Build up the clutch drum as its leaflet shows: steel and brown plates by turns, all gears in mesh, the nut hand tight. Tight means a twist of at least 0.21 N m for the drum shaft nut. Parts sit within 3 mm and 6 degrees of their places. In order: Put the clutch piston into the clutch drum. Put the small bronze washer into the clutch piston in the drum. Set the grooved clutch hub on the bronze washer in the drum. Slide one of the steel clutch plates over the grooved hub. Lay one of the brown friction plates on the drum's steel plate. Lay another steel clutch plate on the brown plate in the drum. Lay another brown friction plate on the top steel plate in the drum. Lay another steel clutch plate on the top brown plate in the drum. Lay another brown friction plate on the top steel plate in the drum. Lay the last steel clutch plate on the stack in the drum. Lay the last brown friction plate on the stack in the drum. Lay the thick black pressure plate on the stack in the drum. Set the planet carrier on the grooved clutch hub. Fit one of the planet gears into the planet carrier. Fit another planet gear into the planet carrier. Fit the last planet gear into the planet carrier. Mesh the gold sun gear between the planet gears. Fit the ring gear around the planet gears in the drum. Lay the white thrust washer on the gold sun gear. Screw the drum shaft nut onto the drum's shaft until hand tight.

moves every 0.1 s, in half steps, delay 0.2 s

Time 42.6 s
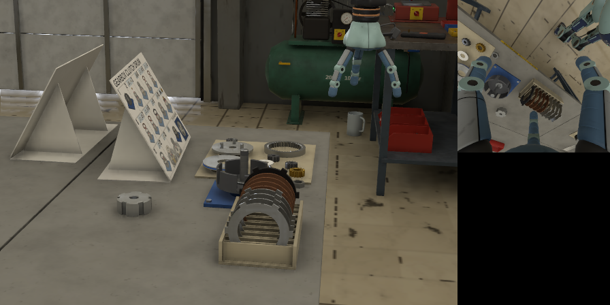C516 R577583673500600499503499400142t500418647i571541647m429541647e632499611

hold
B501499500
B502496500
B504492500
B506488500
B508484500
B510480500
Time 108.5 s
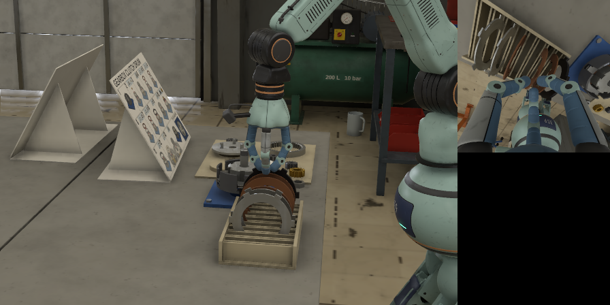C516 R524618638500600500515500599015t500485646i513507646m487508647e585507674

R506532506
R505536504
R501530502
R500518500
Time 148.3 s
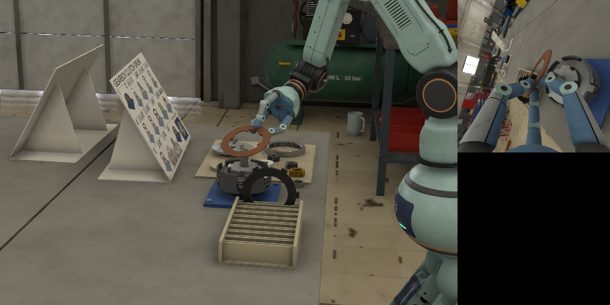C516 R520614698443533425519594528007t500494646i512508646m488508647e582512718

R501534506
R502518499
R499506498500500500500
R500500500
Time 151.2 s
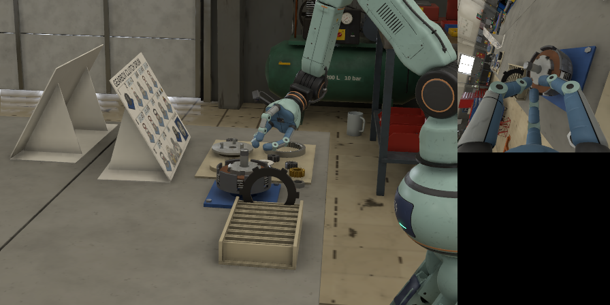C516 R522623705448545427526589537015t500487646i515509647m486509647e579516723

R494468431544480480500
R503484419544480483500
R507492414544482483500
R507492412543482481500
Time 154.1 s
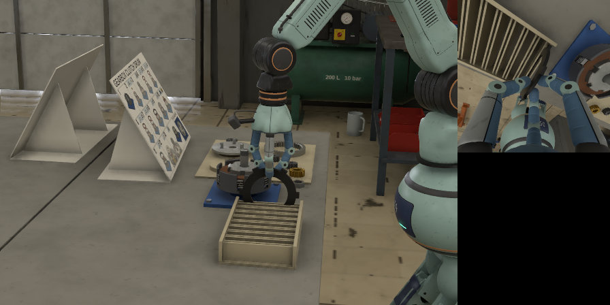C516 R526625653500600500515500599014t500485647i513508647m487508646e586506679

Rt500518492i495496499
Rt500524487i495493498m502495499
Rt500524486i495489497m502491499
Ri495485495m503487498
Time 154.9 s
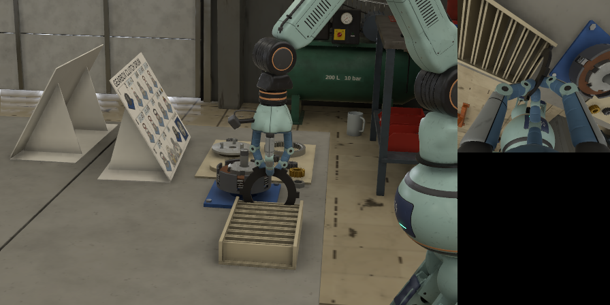C516 R526625653500600500515500599009t500495646i512511648m488511648e586506679

hold
R500480500
R500456500
R500422500501500502500
R500396500
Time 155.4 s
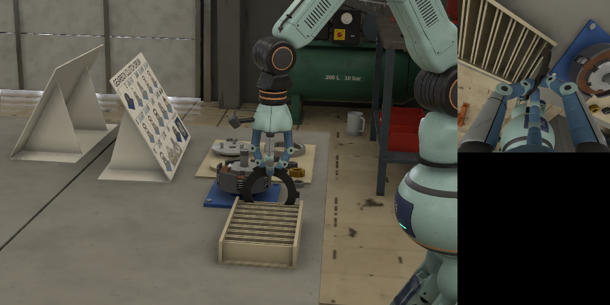C516 R527624653500600500515500599009t500494646i512510648m488510648e587506680

R499378503498502501500
R499380510494502501500
R499412529479506508500
R497454549464510514500
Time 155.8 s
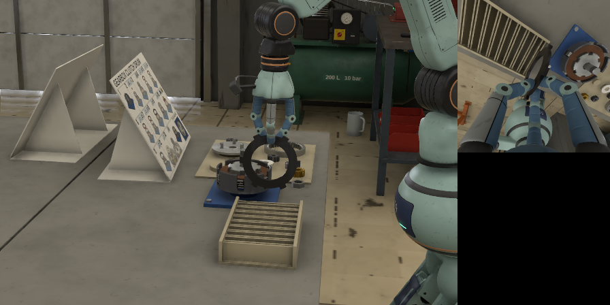C516 R527603653499600500515501599009t500494646i512510648m488510648e597500684

R497484560457514519500
R497500560456514520500
R496508559457512519500
R497512560457514519500
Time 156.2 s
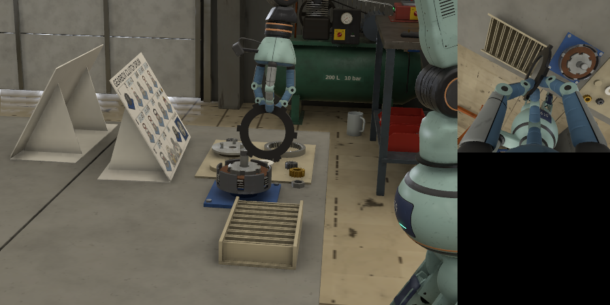C516 R526591661489597477520525595009t500494646i512510648m488510648e610496691

R498518559456514520500
R499522557457514521500
R496526556457514521500
R496530556456512520500
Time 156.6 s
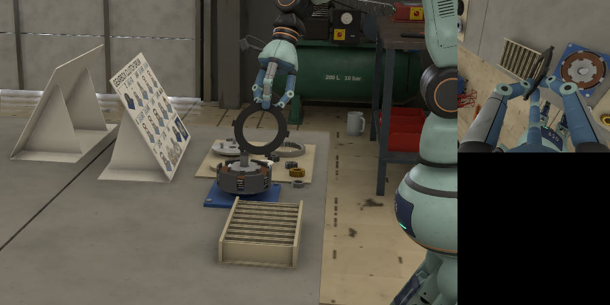C516 R524594673473581449524557578009t500494646i512510647m488510648e613495693

R496538556456512520500
R495542554455514522500
R495548554455514522500
R497554553456512520500
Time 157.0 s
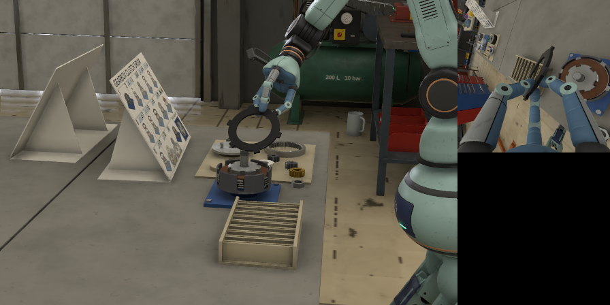C516 R523599684457556429520582553009t500494646i512510647m488510648e600499701

R496558551457512519500
R497556546460512519500
R499556533469510514500
R500556523478508511500
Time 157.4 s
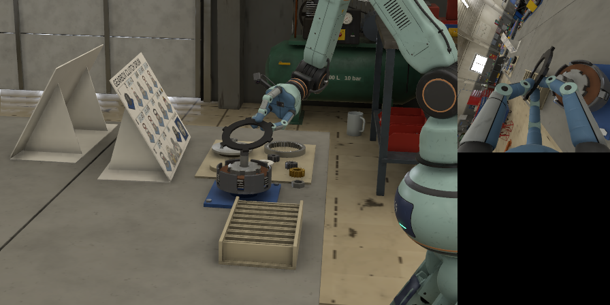C516 R521610696443524421511597522009t500494646i512510647m488510648e579515721

R500546512487504505500
R499534503
R499516498
hold
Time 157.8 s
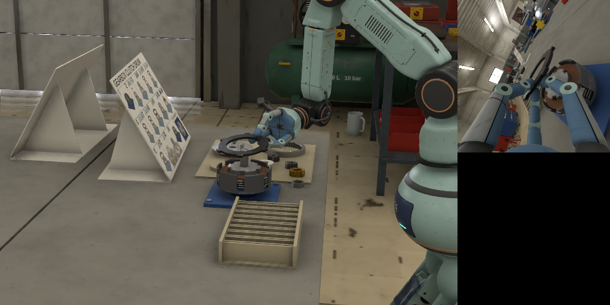C516 R520621702437506422504600504009t500494646i512510647m488510648e568533735

R502498499
hold
hold
R500502500503500498500
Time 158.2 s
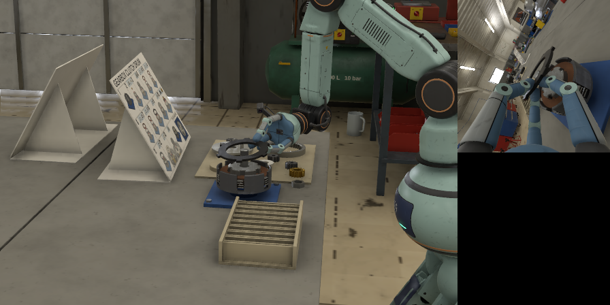C516 R520623702437506422504600504009t500494646i512510647m488510648e566535736

R501506502509498495500
R501512502510498494500
R501518502510498494500
R500522500507498496500
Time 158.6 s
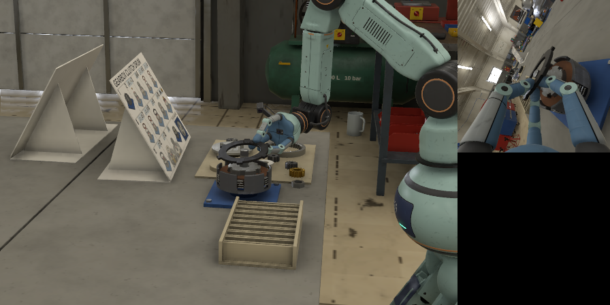C516 R520624702438509422506600507009t500494646i512510647m488510648e567533735

R500522500
R500514500
hold
hold
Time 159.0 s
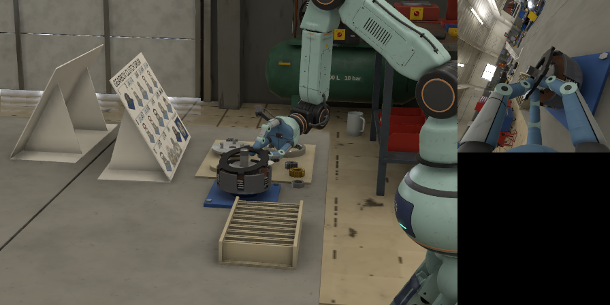C516 R520628702439516422509599513009t500494646i512510647m488510648e566534735

R500498500500500500500t500519488i500498499m500498499
R501498502t500507497i500499500m500499500
R508496509t500498500i501500500m499500500
R516496519500500500500t500494501i503498500m497498500
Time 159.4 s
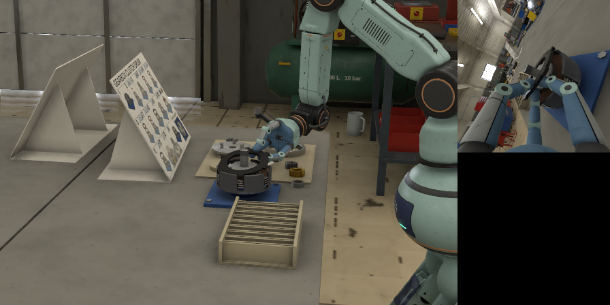C516 R520629702439516422509599513010t500494646i512511647m488511648e566534735

R517492520505500497500t500493500i505499499m496499499
R512488516511500491500
R505482509522500482500m497500500
R500476500531500474500t500496500i498498500m501498500
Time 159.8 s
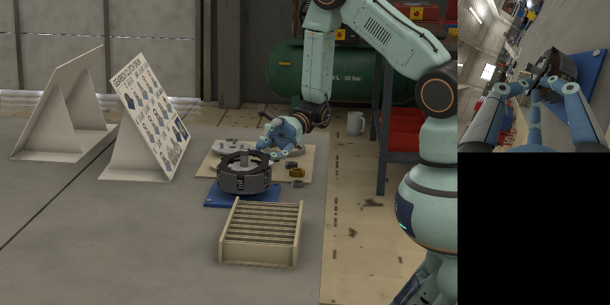C516 R523628705439518423510598515017t500490646i515513648m485512648e569533737

R494468490537500468500i497497500m502497500
R488462484540500466500i497496499m503497499
R482456483541500468500m502497499
R481458481539500472500
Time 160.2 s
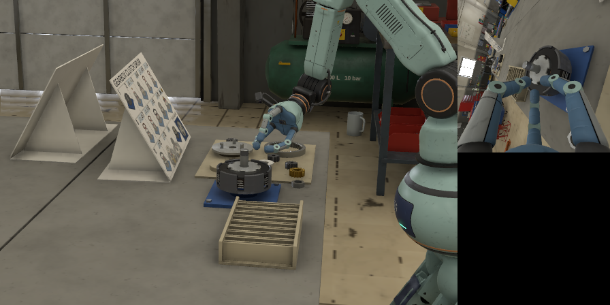C516 R523624705445543429526590534019t500485646i515511647m484511648e578517725

R482464483534500475500i500499500
R485470486527502479500
R489478490520502486500
R493486492513500490500
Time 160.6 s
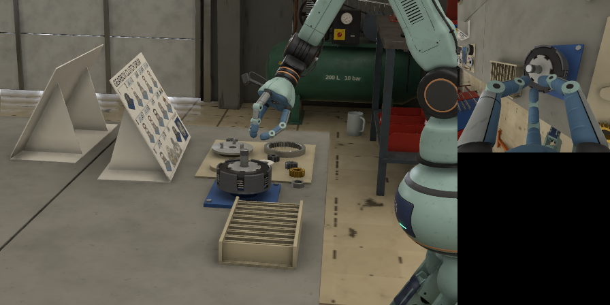C516 R520616701457572445544570557016t500484646i514508646m486508647e591503707

R498494497
hold
hold
R497500511503494501500t500487500i510506500m489506500
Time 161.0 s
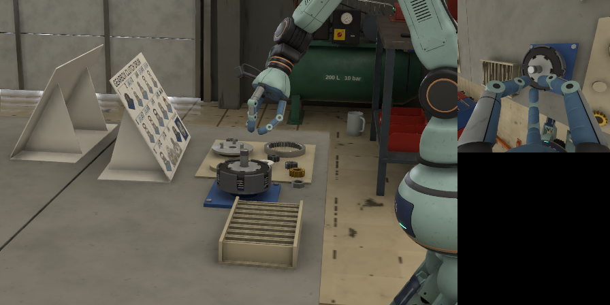C516 R519613700463580453549560564016t500484646i514508646m486508647e595501702

R494502525507484500500t500475500i521512500m479512500
R492504545512474500500t500466500i529517500m470517500
R490504562515466502500
R489504572520460502500
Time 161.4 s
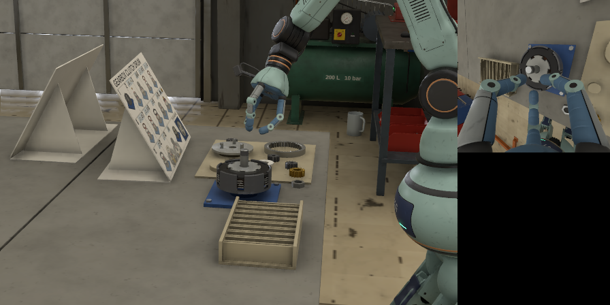C516 R518614703465581453545558568037t500472647i522513646m478513647e594502703

R487506575522456501500
R485506576522456501500
R485506576520456502500i501501500
R486506574520456502500
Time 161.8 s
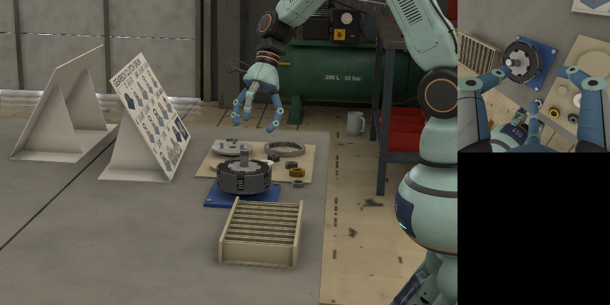C516 R516615717477587456522548585087t500448646i544525646m456525647e588506709

R487506575522456501500
R487506575523456503500
R487506575523456503500
R488504573522456501500
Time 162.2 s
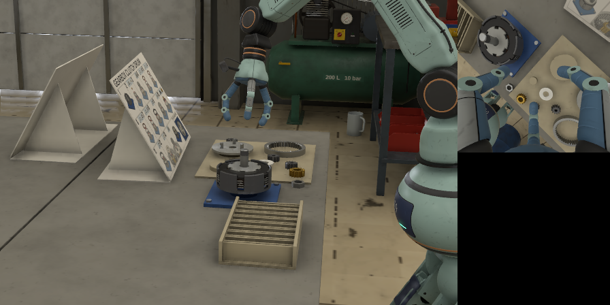C516 R513616734489593464491535593088t500448646i545526646m455526647e581512716

R489504574522456501500
R487506575523456503500
R488506573523458503500
R488506573522458501500
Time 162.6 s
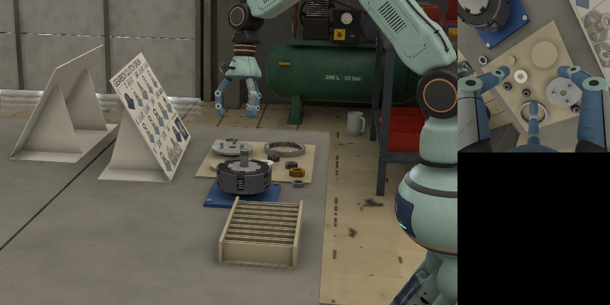C516 R511617751497597477459520589088t500448646i545526646m455526647e576517721

R488512573520458502500
R489536567518462503500
R491558559515470502500
R494568544510482501500
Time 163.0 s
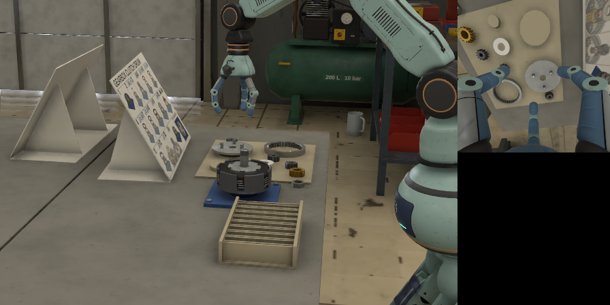C516 R508619768500600492432506573088t500448646i545526646m455526647e572522726

R496564524505492501500
R499550510
R500532504
R501518502
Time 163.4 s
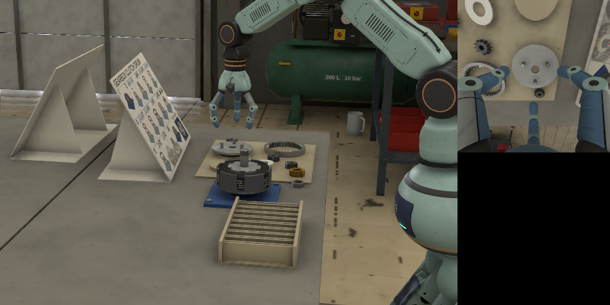C516 R506632777500600499421501562088t500448646i545526646m455526647e567530731

hold
hold
hold
hold
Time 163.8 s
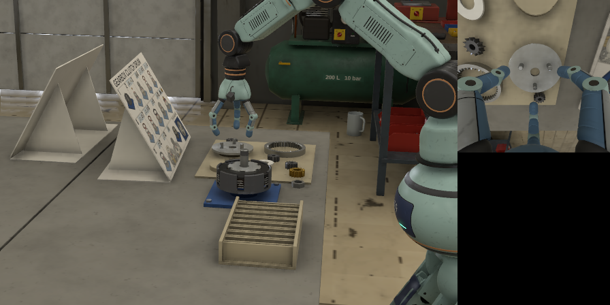C516 R506637778500600500421500562088t500448646i545526646m455526647e566532732

R497510499
R496522498
R496532498
R497536499
R500532500
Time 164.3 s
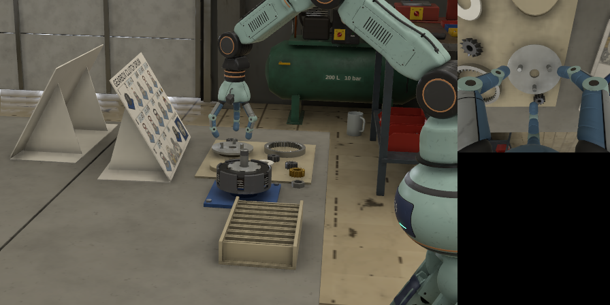C516 R506639778500600500421500562088t500448646i545526646m455526647e565533732

R500520500
R500510500
hold
hold
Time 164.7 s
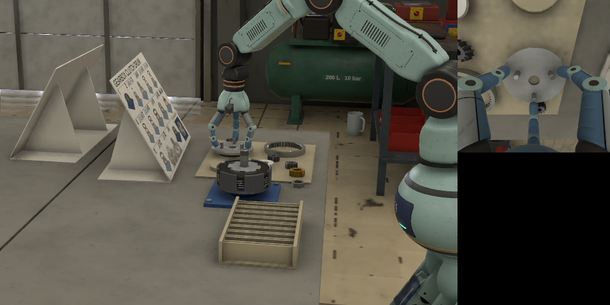C516 R506645778500600500422500562088t500448646i545526646m455526647e564536733

hold
Rt500512500i490494500m510494500
hold
Rt500512500i490494500m510494500
Rt500501500i498499500m502499500
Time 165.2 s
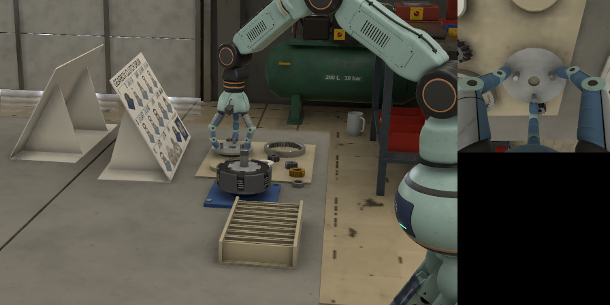C516 R505646778500600500422500562078t500454647i541524647m459523647e563536734

Rt500504499i493496499m507497499
Rt500507498i489493497m511494497
R500490500t500508498i488493497m512494497
R500472500m511494498
R500444496
R501416486
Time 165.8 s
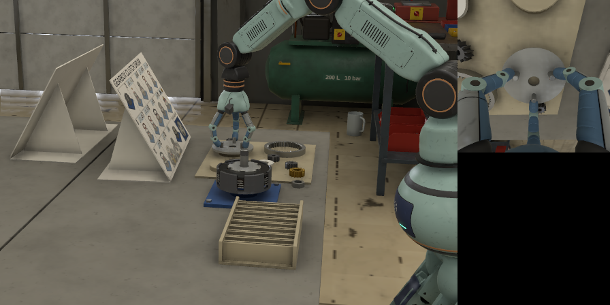C516 R505644778500600500422500562073t500456646i539522646m461522646e564536733

R503410458i489495498
R505426422
R506446394
R507462384
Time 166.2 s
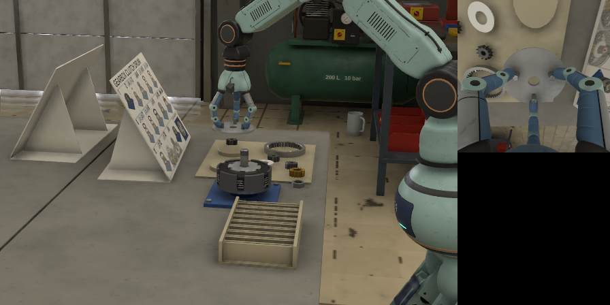C516 R506628771499600500422499562073t500456646i539522646m461522647e568527728

R507470379
R507472379
R509474378
R507476377
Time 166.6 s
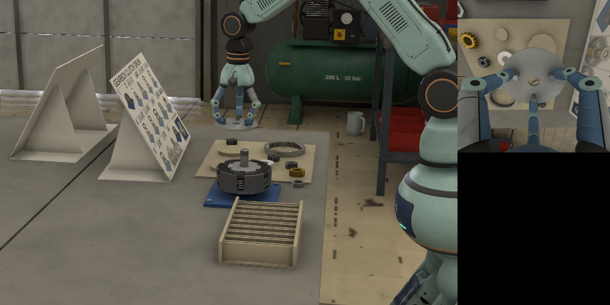C516 R508620746499600501422499562073t500456646i538522646m461522647e575515714

R509480378
R507484377
R508490381
R507494388
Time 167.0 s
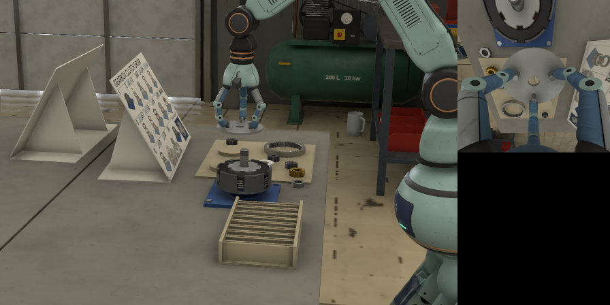C516 R510615720500600501422499562073t500456646i538522646m461522647e581508702

R506500401
R504502418
R504510444
R501518471
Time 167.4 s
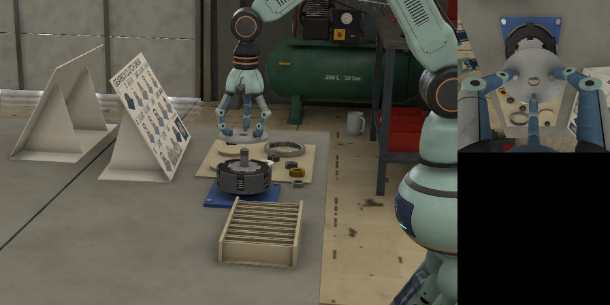C516 R512615697500600501422499562073t500456646i538522646m461522647e585506694

R501518490
hold
hold
R500498500
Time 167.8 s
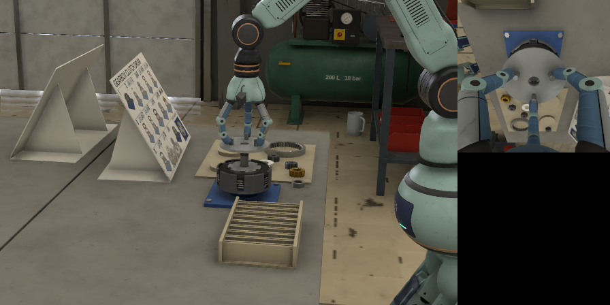C516 R513618691500600500422500562073t500456646i538522646m461522647e584506692

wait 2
R500502500
R500506500
R498508501
R498508501
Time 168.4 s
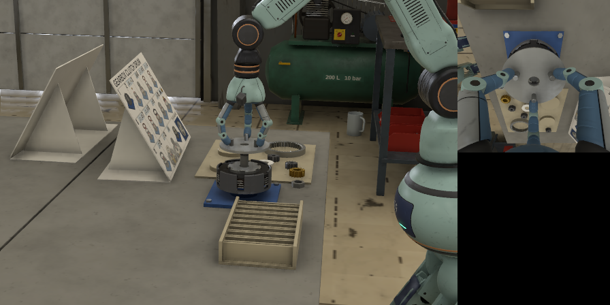C516 R513618691500600500422500562073t500456646i538522646m461522647e584506692

R501508502
R503508501
R500508500
R499508498
